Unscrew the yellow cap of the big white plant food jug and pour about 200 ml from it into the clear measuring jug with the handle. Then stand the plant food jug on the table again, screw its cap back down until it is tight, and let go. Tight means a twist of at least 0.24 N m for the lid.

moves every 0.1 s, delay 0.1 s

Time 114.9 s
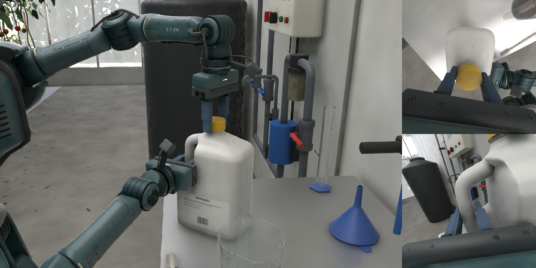C519 R498594478551500586586499449024e430607370 L511570466500600502428501431046e452518512

L500500499498552500500
L500500500498551500500
L500500500498552500500e500503503
L499500500498552500500
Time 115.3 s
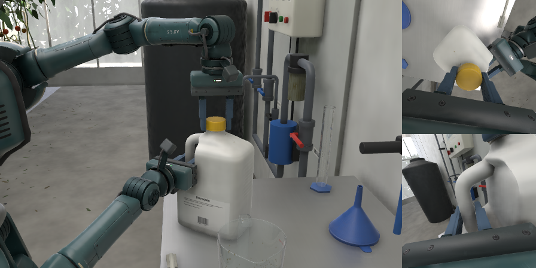C519 R499593478551500586586499449024e431607369 L511570466501600502400501502046e453521513

L499500500498552501500
L500499500498552501500
L500500500499550501500
L499500500499537501500
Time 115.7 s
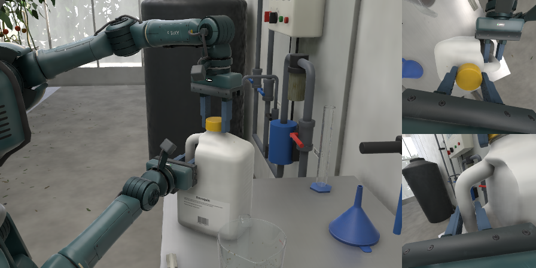C519 R499593478551500586586499449024e431608370 L511570466501600501432500573046e453523513

L499501500499525500500
L499501501499523500500
L500500500500524501500
L500500500500522501500
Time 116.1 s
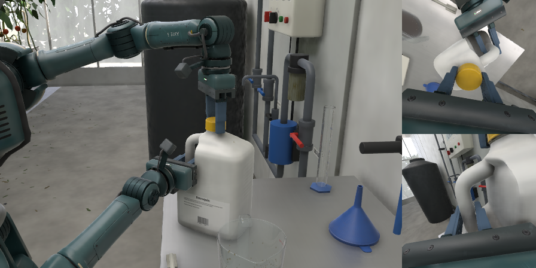C519 R499593478551500586586499449024e430608370 L511571466501600500472500596046e453524514

L500500500500518500500
L499500501500510500500
L500500501
L500500501500504500500
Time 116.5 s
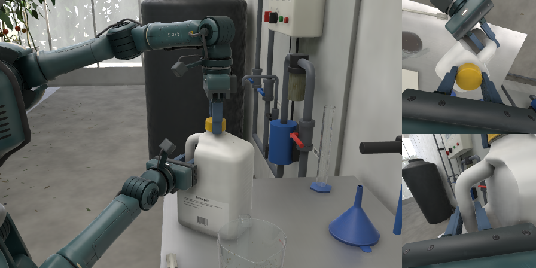C519 R499593478552500585585499448024e429609371 L511571466500600500493500600046e454525514

hold
L500500501500504500529
hold
hold
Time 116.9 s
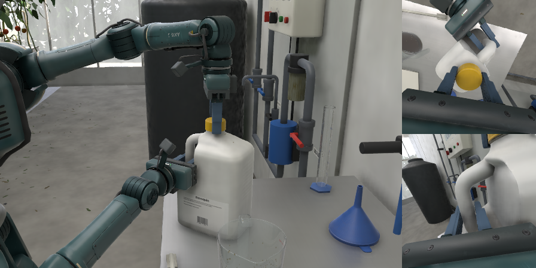C519 R499593478552500585585499448024e429609371 L511571466500600500494500600049e454525514

hold
L500500499
hold
R500503500500500500517
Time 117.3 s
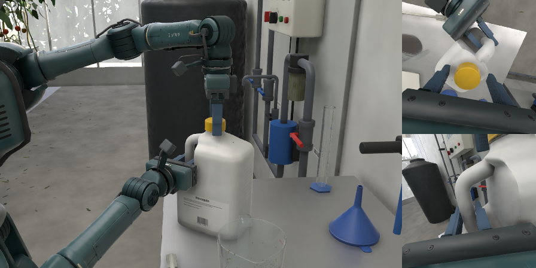C519 R498593478551500586586499449024e430608370 L511571466500600500497500600075e454525514

hold
hold
hold
L500498500
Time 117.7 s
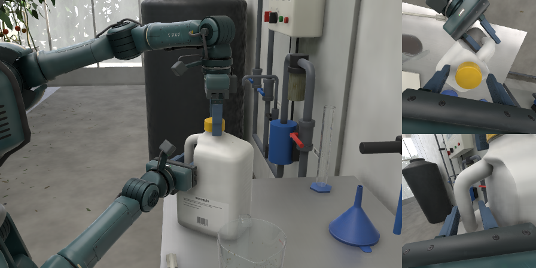C519 R498594478551500586586499449041e430608370 L511571466500600500497500600075e454525514

R500501499 L500493500
R499501498 L500487500
R497501495 L500475500
R494501490 L500463500
